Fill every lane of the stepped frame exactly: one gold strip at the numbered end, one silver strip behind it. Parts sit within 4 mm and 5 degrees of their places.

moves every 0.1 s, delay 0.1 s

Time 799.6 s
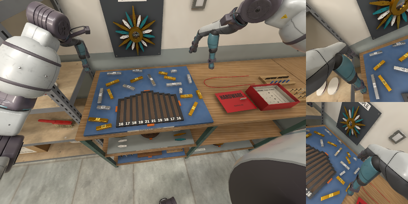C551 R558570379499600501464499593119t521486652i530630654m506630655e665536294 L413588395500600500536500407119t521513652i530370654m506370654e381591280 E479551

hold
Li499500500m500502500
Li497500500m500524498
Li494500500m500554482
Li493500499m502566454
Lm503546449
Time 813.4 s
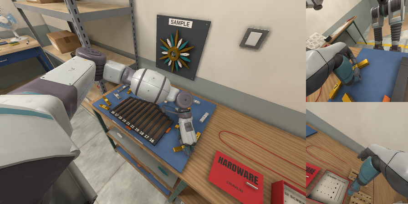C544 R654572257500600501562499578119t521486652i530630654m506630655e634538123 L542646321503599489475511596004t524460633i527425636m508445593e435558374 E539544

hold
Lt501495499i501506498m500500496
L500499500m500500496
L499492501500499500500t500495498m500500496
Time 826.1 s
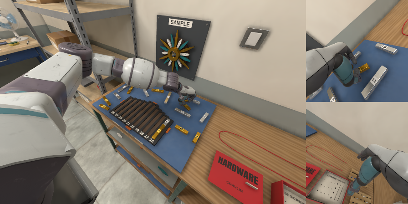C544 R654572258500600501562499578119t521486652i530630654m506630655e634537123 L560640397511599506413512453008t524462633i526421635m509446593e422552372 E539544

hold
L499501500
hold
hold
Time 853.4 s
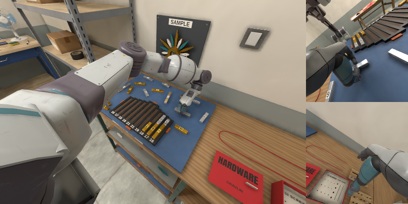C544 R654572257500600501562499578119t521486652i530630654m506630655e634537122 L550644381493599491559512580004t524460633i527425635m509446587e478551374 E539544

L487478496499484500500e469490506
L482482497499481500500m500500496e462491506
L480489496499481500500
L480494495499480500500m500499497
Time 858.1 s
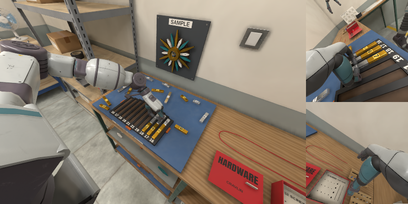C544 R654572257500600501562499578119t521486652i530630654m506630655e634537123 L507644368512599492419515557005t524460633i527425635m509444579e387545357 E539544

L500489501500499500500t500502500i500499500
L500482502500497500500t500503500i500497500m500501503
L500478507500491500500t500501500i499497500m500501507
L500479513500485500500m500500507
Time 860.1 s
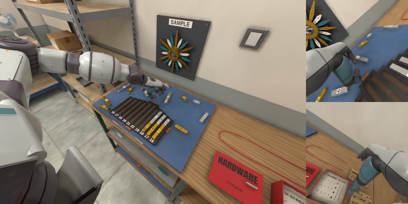C544 R654572257500600501562499578119t521486652i530630654m506630655e634537123 L510635410512599506415513449008t524462633i526421636m509446593e383540355 E539544

L502500528501479501500
L503500528501479501500
L503500528501479500500
L503500528501479500500
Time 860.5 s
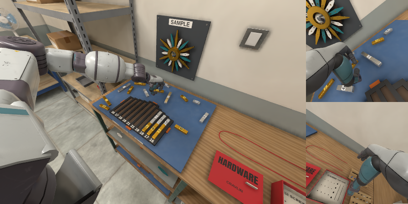C544 R654572258501600501562499578119t521486652i530630654m506630655e634537123 L511635422509599509433512427008t524462633i526421636m509446593e388542358 E539544

L502501528501479501500e520502512
L502502527501478501500e523501513
L503506525501479501500
L502512523500480501500
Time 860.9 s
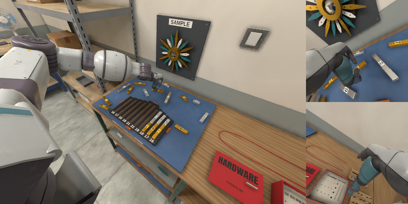C544 R654572257501600501562499578119t521486652i530630654m506630655e634537123 L512635433506599511457513411008t524462633i526421636m509446593e395543362 E539544

L501517517500483501500
L501515511500487501500
L501511504501493501500
L500504501501497501500
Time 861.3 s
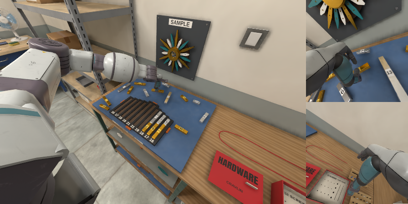C544 R654572257500600501562499578119t521486652i530630654m506630655e634537122 L512641439503599511477512403008t524462633i526421636m509446593e403546366 E539544

hold
hold
hold
hold
hold
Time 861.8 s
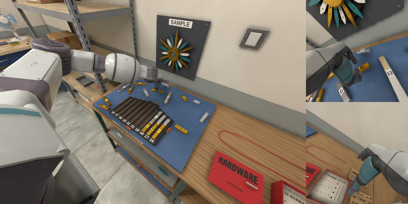C544 R654572258500600501562499578119t521486652i530630654m506630655e634537123 L512641439503599512478512403008t524462633i526421636m509446593e405547367 E539544

L500506500
L501511499
L501514499
L500511500t500499500i500502500
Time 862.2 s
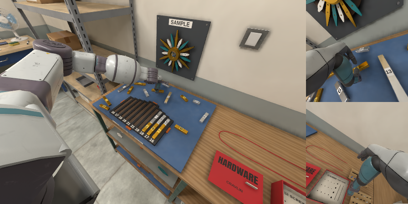C544 R654572258500600501562499578119t521486652i530630654m506630655e634537123 L513644439502599512477512403008t524462633i526421636m509446593e405548367 E539544

L500507501t500495500i501505500
L500504500i501505500
Li501505500
Lt500500499i500502499
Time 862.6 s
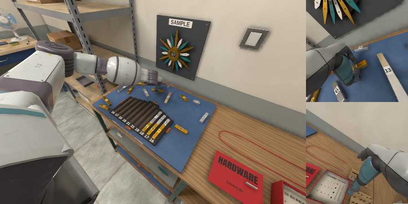C544 R654572258500600501562499578119t521486652i530630654m506630655e634537123 L513646439503599512478512403004t524459634i527424636m509446593e406549367 E539544

Lt500498498i500504497m500500498
Lm500501496
Lt501497499
L500496500500501500500t501497499i501504498m500500496e498494500
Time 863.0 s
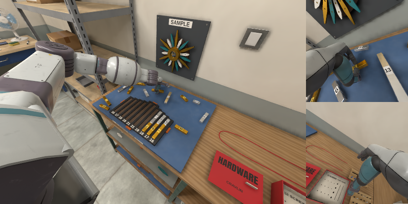C544 R654572258500600501562499578119t521486652i530630654m506630655e634537123 L513647439502599512478512403004t524460633i527425635m509447590e406549367 E539544

L499487499500502500500t501496498m500500496
L498479495500506500500t501495498i501506498m500500496
L496474489500512500500m500500496
L494477481500517500500
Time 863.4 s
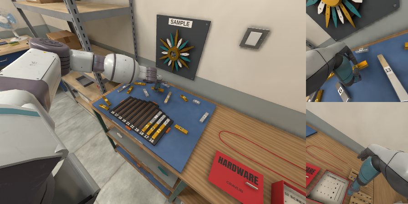C544 R654572257500600501562499578119t521486652i530630654m506630655e634538122 L512641437503599512472512405004t524460633i527425635m509447585e404546366 E539544

L491481474500520500500t500494498m500500496
L490489470499521500500
L490494469499521499500
L491499469499521499500m500498498
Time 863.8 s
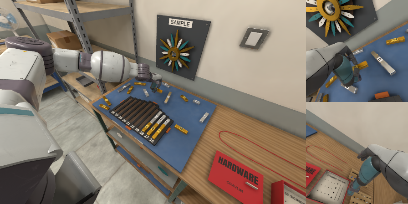C544 R654572257500600501562499578119t521486652i530630654m506630655e634538123 L509634427506599511447512416004t524460633i527426636m509447581e392543360 E539544

L490501469500521499500e476494484
L490501469500521500500
L490500469499521500500
L490501469499521500500
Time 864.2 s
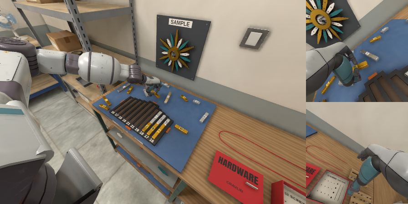C544 R654572257500600501562499578119t521486652i530630654m506630655e634538123 L505634414509599510426513434005t524460633i527426636m509445579e382541354 E539544

L491500470499521500500
L491500469499521500500
L491500469499521500500
L490501469499521500500
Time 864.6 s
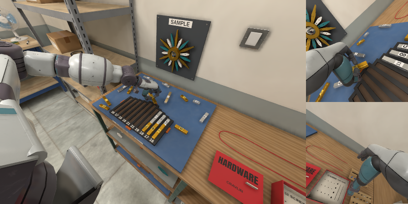C544 R654572257500600501562499578119t521486652i530630654m506630655e634538122 L502634402511599506410512458005t524460633i527426636m509445579e375541348 E539544

L490501469499521500500
L491501468498522500500
L491501469498522500500
L491500469499521500500
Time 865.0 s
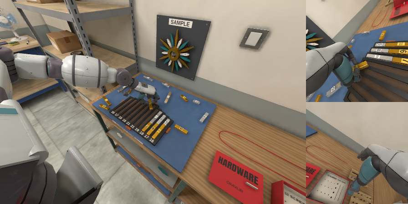C544 R654572257500600501562499578119t521486652i530630654m506630655e634538123 L498634389512599503402512486005t524460633i527426636m509445579e370542344 E539544

L491500469499521500500
L491500469499521500500
L491501469499521500500
L490501469499521501500
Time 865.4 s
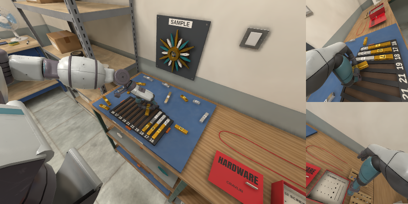C544 R654572257500600501562499578119t521486652i530630654m506630655e634538123 L494634377513599500402513514005t524460633i527426636m509445579e367542341 E539544

L490501469499521501500
L491503470499522501500
L492508472499522501500
L494512478498519501500
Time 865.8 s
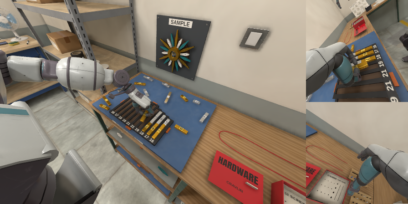C544 R654572257500600501562499578119t521486652i530630654m506630655e634538123 L490635365512599496410512542005t524460633i527426636m509445579e366542340 E539544

L496515485498515501500
L498512492499510500500
L499507497
hold
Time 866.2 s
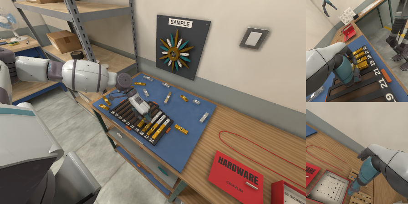C544 R654572257500600501562499578119t521486652i530630654m506630655e634537122 L489640359511599493419513558005t524460633i527426636m509445579e370543343 E539544

hold
hold
L500500500
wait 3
L500501500496500503500
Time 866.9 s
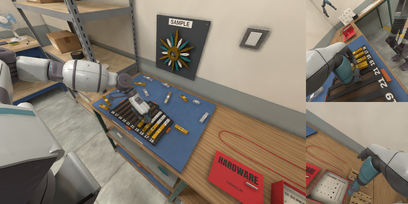C544 R654572257500600501562499578119t521486652i530630654m506630655e634537123 L489640359510599493419513558005t524460633i527426636m509445579e370543344 E539544

L500503500493501506500e513497513
L501504501493501506500
L501504502495500504500t502494497i501505498
L500505500
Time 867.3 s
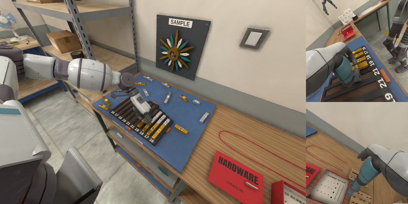C544 R654572257500600501562499578119t521486652i530630654m506630655e634537122 L488641359504599485419512558005t524460633i527426636m509445579e374542347 E539544

L500505499
L500505499
L500505500
L500504501
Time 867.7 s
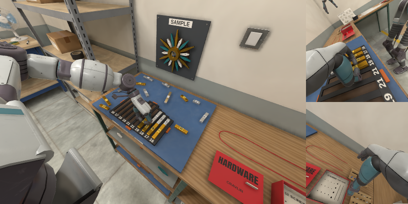C544 R654571257501600501562499578119t521486652i530630654m506630655e634537123 L489643359503599484419512557005t525460633i527425636m509445579e376542349 E539544

hold
hold
hold
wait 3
L500501500t500497499i500503499
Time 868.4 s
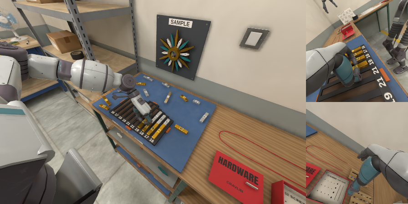C544 R654572257500600501562499578119t521486652i530630654m506630655e634538123 L488643359503599484419512557005t525460633i527425636m509445579e376542349 E539544

Lt501500500i500501500
L500500500t500501500i500499500
L500497500
L500489501500499500500t500502500i500498500
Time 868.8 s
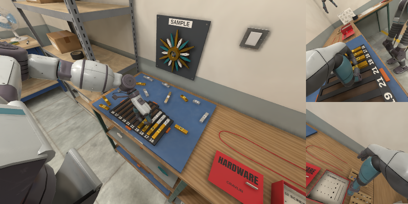C544 R654572257500600501562499578119t521486652i530630654m506630655e634538123 L488644359503599484419512557005t525460633i527425636m509445579e376543349 E539544

L500482503501497500500t500503500i500496499m500501506
L499478514501492499500t499501500m500500507
L499480526501486499500m500500507
L499487540501482499500i499500500m500500507
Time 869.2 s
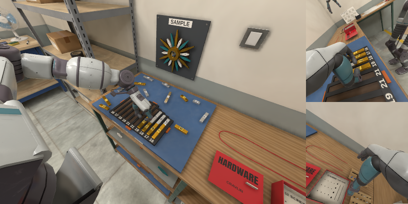C544 R654572257500600501562499578119t521486652i530630654m506630655e634538123 L488636363505599485415512551009t525462633i527421635m509445585e373542347 E539544

L500495548502481499500m499501506
L500500553502481499500m499500505
L500501553503481499500
L500500553503480500500m500500501
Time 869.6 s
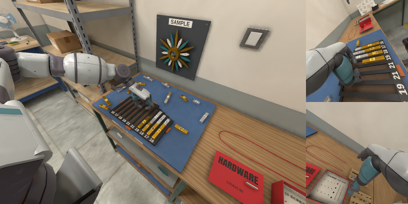C544 R654572257500600501562499578119t521486652i530630654m506630655e634538122 L489634382509599489405512528008t524462633i526421635m508446592e371542345 E539544

L500499553503480500500
L500500553503480500500e507496507
L500501553503481500500
L500500554503481500500
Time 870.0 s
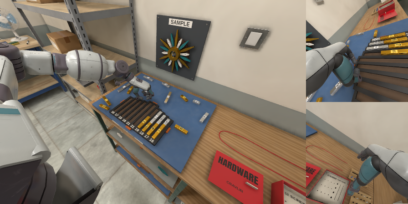C544 R654572257501600501562499578119t521486652i530630654m506630655e634538123 L489634403512599494401512501008t524462633i526421635m508446592e373541347 E539544

L500502553503480500500
L501507549504480500500
L501512543504481501500
L500516531503484501500
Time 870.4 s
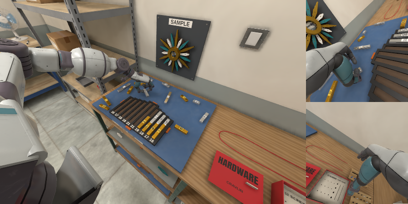C544 R654572257501600501562499578119t521486652i530630654m506630655e634537123 L489636424512599501404512475008t524462633i526421635m508446592e378541351 E539544

L501515519502488500500e509497507
L500511508
L500504503502498500500
hold
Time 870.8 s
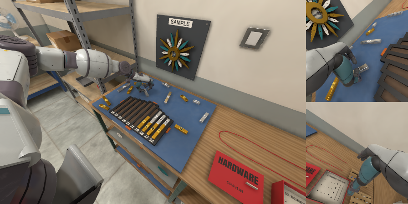C544 R654571257500600501562499578119t521486652i530630654m506630655e634537122 L489640431512599504408512462008t524462633i526421635m508446592e382540354 E539544

hold
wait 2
L501500500
hold
L500503500
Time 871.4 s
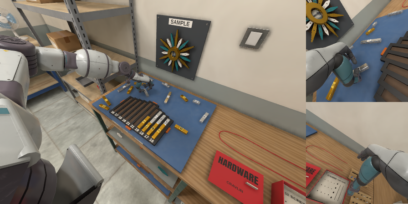C544 R654571257500600501562499578119t521486652i530630654m506630655e634538122 L489640431511599505408512462008t524462633i526421635m508446592e382540354 E539544

L500509500
L500513500
L500513501
L499510501t500497500i500503500
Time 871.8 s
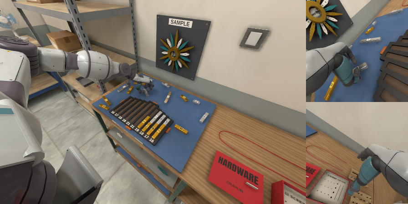C544 R654571257500600501562499578119t521486652i530630654m506630655e634538123 L489643431511599505408512462008t524462633i526421635m508446592e383541355 E539544

L500506500t500495500i501505500
Li501505500
Lt500502500i500502500
Lt500500499i500502499
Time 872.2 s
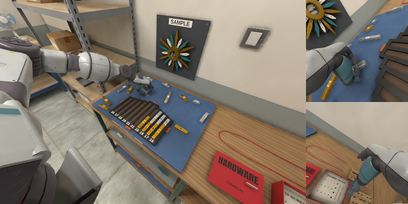C544 R654571257500600501562499578119t521486652i530630654m506630655e634538122 L489646431511599505408512462004t524459633i527424636m508446592e384542355 E539544

Lt501498498i501503498m500500497
Lm500501496
L500499500t501496499i501504498m500500496
L500491499500501500500m500500496
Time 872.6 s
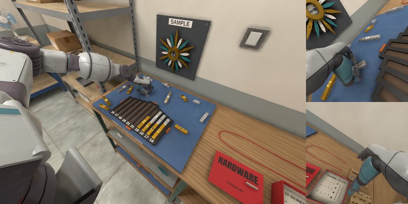C544 R654571257500600501562499578119t521486652i530630654m506630655e634538122 L489646431511599505408512462004t524460633i527425635m508446590e384542355 E539544

L501483497500503500500t500495498i500505498m500500496
L503476490500508500500t500494498m500500496
L505476481500514500500m501500496
L508479472500518500500
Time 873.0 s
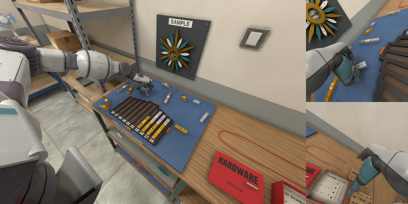C544 R654571257500600501562499578119t521486652i530630654m506630655e634538122 L489641429511599505406512467004t524460633i527425635m508446585e382541354 E539544

L510485465499519500500i501506498m500500496
L511492462499519500500e498498498
L511497461499520500500e500498500
L512500461499520500500m500498499e504499503
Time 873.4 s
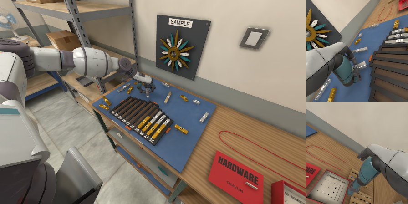C544 R654572257500600501562499578119t521486652i530630654m506630655e634538123 L493634417512599502401512491004t524460633i527425636m509446580e379541352 E539544

L511502461499520500500
L512499461499519500500
L511501461499519500500
L512501461499520500500
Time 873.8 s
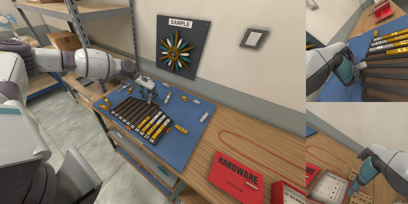C544 R654572257500600501562499578119t521486652i530630654m506630655e634537123 L497634401512599499402512518005t524460633i527425636m509444579e380541352 E539544

L512501462499520500500
L511505464499519500500e512499509
L510509469500519500500
L507513478500516500500
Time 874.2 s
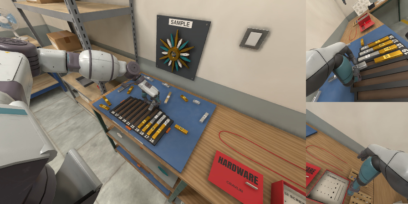C544 R654572257501600501562499578119t521486652i530630654m506630655e634537123 L502635386511599495411512543005t524460633i527425636m509444579e383541355 E539544

L505514486499512500500
L502510494
hold
hold
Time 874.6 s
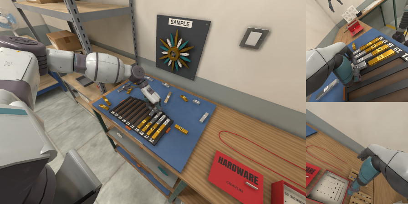C544 R654572257500600501562499578119t521486652i530630654m506630655e634537122 L504640379510599493419513558005t524460633i527425636m509444579e388542358 E539544

hold
L500500499
hold
hold
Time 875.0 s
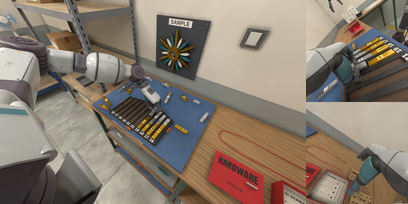C544 R654572257500600501562499578119t521486652i530630654m506630655e634538123 L504640379511599493419513558005t524460633i527425636m509444579e388542358 E539544

hold
L499501501497501503500
L499503500493502506500
L499504500493502506500
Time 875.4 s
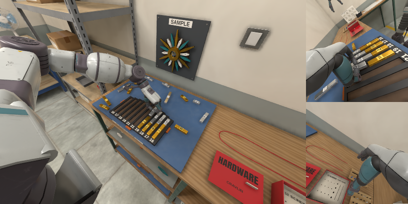C544 R654571257501600501562499578119t521486652i530630654m506630655e634538123 L504640379508599490420512558005t524460633i527425636m509444579e389542359 E539544

L499505499496501504500
L498504498
L497504497
L497505497
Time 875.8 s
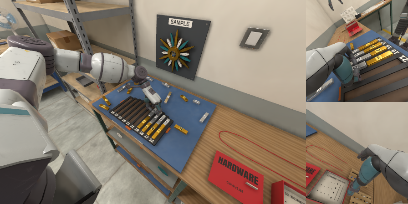C544 R654572257500600501562499578119t521486652i530630654m506630655e634537122 L503642378503599485420512559005t524460633i527425636m509444579e392543361 E539544

L499506499
hold
hold
L500501500
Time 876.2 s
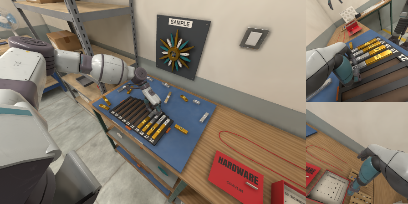C544 R654572257500600501562499578119t521486652i530630654m506630655e634538122 L502643377503599485420512558005t524460633i527425636m509444579e393544361 E539544

hold
hold
hold
L500500500499500500500
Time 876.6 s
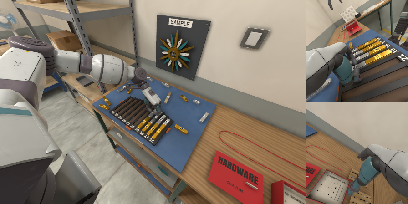C544 R654572257500600501562499578119t521486652i530630654m506630655e634538123 L503644378503599485420512558005t524460633i527425636m509444579e393544361 E539544

hold
hold
L500501500t501496498i501504498
Lt500498499i500501499
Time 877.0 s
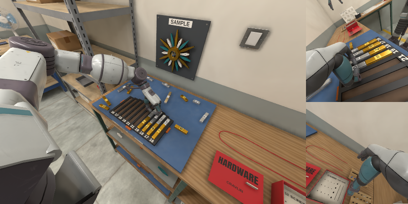C544 R654572257500600501562499578119t521486652i530630654m506630655e634538122 L503643377503599484420512558005t524460633i527425636m509444579e393544361 E539544

L500500500t500501500i500499500
L500497500
L500489500500499500500t500502500i500499500
L501482499501496500500t500503500i499496500m500501504e493492496
